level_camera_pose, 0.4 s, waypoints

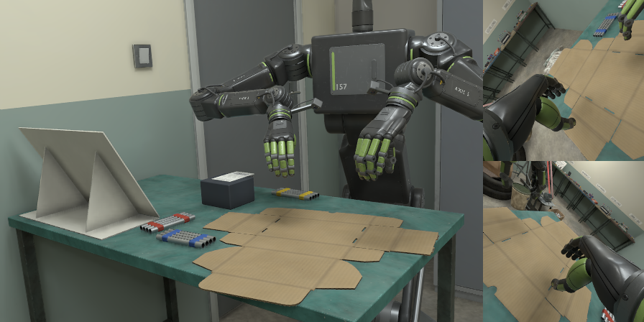R 106 266 1193, 5 98 -21, -15 -20 -97, 60, tips 15 9 124, 21 84 125, 4 84 125, -12 85 122, -28 87 109. L 279 238 1021, 1 100 1, 84 -1 54, 60, tips 15 -9 125, 21 -85 125, 4 -85 125, -12 -85 122, -27 -87 109. Base. Camera 399, -1 19 98, 100 6 0
R526567548505598479485480403060t500500500i500500500m500500500r500500500l500500500 L570560505501600501584499554060t500500500i500500500m500500500r500500500l500500500 B500500500

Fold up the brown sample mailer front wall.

R526566549505597478485479403060 L569559506501600500584499554061m500501500 B498499500
